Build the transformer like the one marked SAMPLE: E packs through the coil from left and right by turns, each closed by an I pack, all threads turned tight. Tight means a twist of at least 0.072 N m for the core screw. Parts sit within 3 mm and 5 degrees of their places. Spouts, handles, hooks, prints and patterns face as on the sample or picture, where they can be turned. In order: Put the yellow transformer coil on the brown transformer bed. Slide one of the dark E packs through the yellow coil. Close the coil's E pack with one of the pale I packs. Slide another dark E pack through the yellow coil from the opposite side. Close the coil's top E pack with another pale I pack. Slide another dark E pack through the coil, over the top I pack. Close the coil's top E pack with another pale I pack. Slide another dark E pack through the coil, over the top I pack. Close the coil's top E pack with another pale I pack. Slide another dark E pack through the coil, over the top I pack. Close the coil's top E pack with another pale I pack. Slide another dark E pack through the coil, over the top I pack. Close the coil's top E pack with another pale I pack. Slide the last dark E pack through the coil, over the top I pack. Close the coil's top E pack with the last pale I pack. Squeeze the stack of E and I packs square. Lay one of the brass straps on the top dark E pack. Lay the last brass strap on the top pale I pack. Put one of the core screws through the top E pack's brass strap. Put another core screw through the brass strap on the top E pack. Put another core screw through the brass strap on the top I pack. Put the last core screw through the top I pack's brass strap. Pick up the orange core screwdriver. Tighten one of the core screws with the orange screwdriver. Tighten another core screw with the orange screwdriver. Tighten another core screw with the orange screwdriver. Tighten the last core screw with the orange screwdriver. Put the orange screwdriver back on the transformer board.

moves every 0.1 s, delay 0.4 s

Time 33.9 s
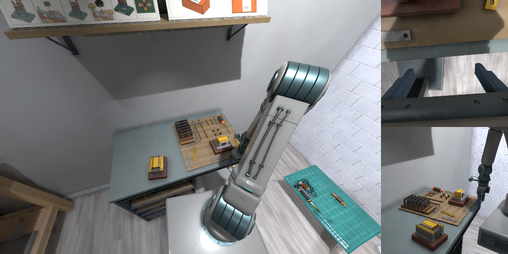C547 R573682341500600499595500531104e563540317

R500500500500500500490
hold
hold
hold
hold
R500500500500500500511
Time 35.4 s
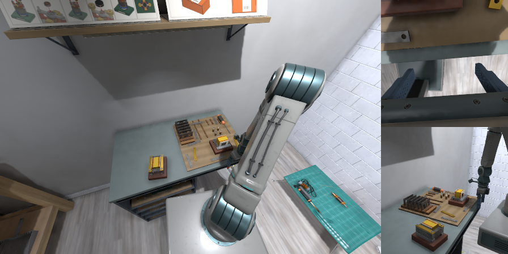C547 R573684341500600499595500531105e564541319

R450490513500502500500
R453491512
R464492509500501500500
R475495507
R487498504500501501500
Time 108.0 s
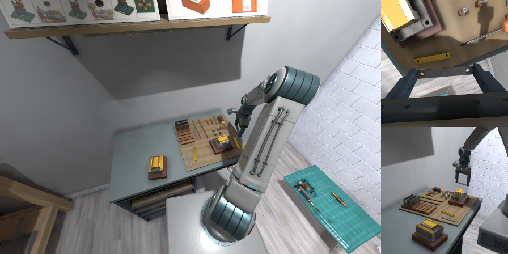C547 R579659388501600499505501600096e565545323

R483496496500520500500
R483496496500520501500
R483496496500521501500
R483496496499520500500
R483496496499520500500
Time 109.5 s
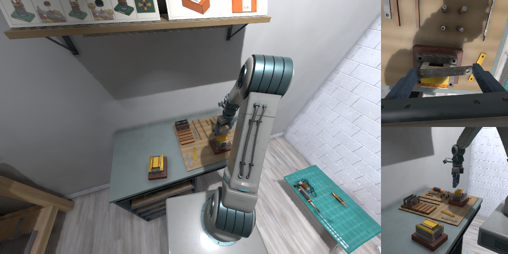C547 R553655382500600500590500543096e543536319

R500505500500500500500
hold
hold
hold
R501508499
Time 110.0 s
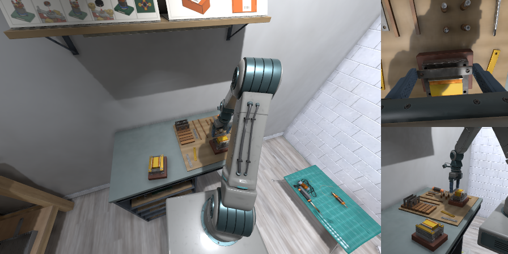C547 R550663381499600500595501530096e542539324

R500515499
R500517499
R500512499
R500506498
hold
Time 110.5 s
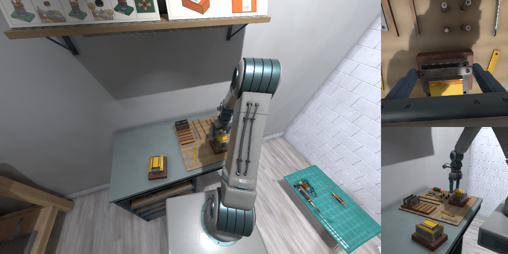C547 R550664381500600500595500530096e542539325

R500500499500500500497
R500500500
hold
hold
hold
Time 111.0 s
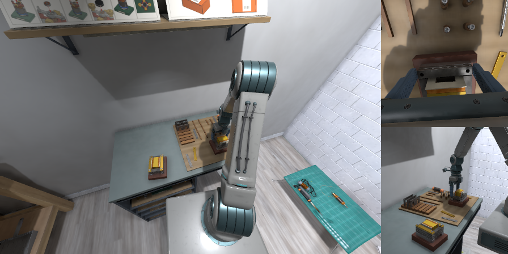C547 R550669380500600500595500530096e542542327

R500500500500500500508
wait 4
R499491500500500500504
R495483502
R480484508501500501500
R464492515502500501500
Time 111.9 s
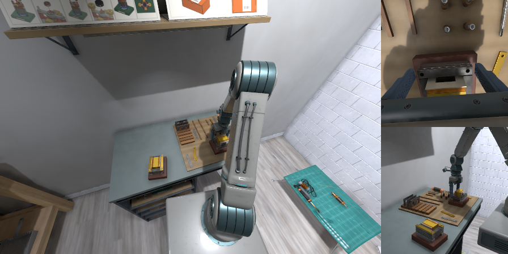C547 R550669380500600500595500530104e542542327

R453498520503499501500
R449499522504499501500
R449500521504500501500
R449501521503500501500
R449502521503500501500
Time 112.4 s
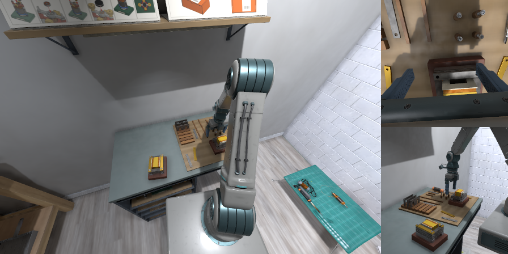C547 R540664384499600501595500530108e538540325

R449501522504499501500
R450500521504499501500
R450500521504500502500
R455501519503500502500
R461501517503500501500
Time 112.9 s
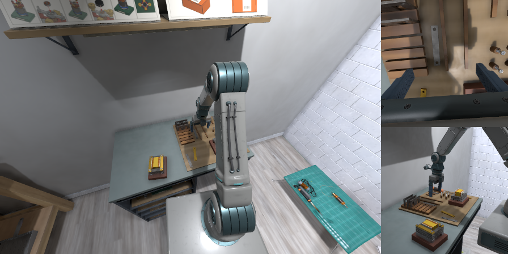C547 R515664395498600507595500531108e526543329

R470500513
R477500509502500501500
R488500505
hold
hold
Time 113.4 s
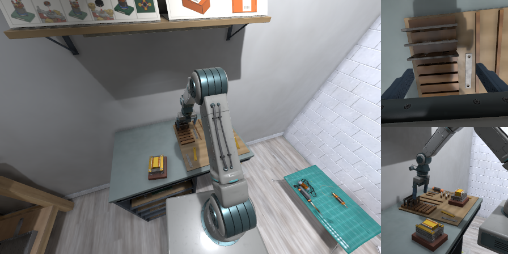C547 R492664404496599513595500532108e514549333

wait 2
R500505501500499500500
R500511501
R501515501
R501513500
hold
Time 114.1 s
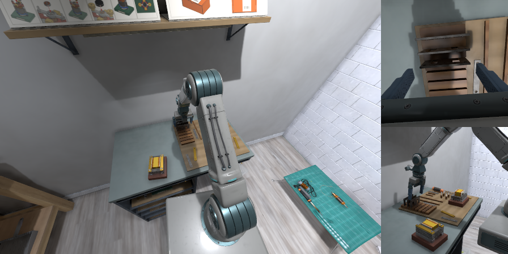C547 R488665406495599514595500532108e511551335

hold
R500500500
hold
hold
R500500500500500500486
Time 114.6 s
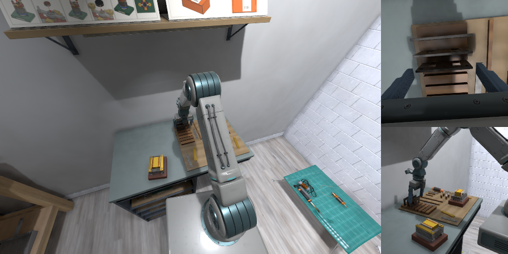C547 R488670407495599514595500532108e511554337

hold
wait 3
R500494500500500500497
R500488500
R500480500
R498477498
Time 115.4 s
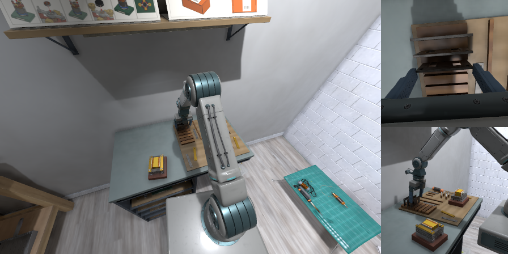C547 R488670407495599514595500532096e511554337

R488481492497500499500
R476490483493500497500
R463499475490500496500
R455504470488500496500
R452507467487500496500
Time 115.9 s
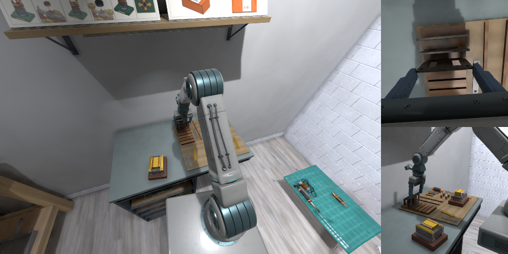C547 R487662406495599514595500532096e512550334

R454509468487500496500
R462514474490500497500
R472520481493501498500
R485524493
R492525504501500501500
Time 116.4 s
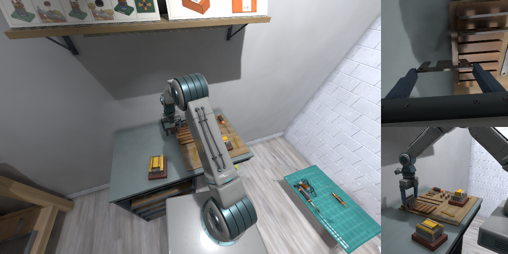C547 R465663391503600493595500532096e498555332

R496523515506500502500
R495520521509500503500
R494524518509500503500
R495525514507500503500
R497522508504500502500
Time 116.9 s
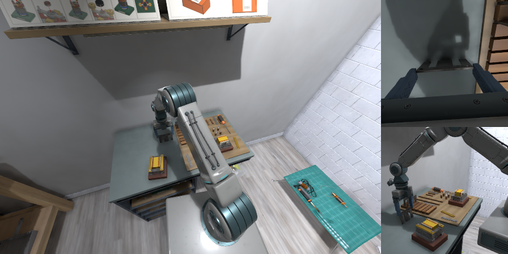C547 R457674389504599490595500532096e491563336

R499517505
R500510502501500501500
hold
R500500500
hold
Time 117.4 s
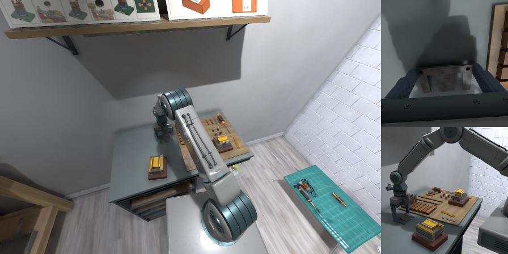C547 R455684395500600499595500532096e489569339

hold
R500500500500500500510
R500500500500500500505
hold
hold
R501500497
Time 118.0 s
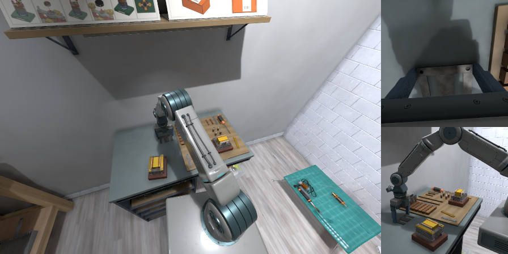C547 R454686395500600500595500532096e489570339

R503500492
R504500488
R504500488
R503500491
hold
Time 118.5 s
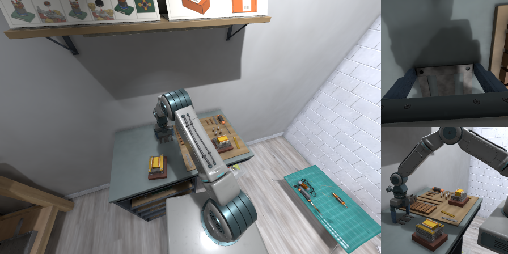C547 R455686395500600500595500532101e489570339

hold
hold
R500500500500500500493
hold
hold
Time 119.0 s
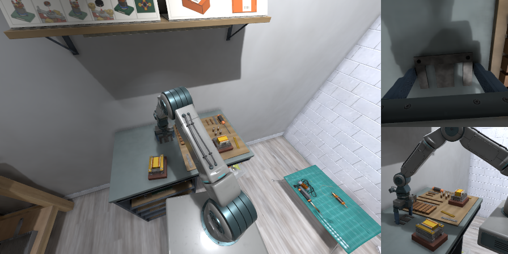C547 R456686391500600500595500532101e489567337

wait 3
R500490500
R503480500
R518474500
R537477498
R550482499
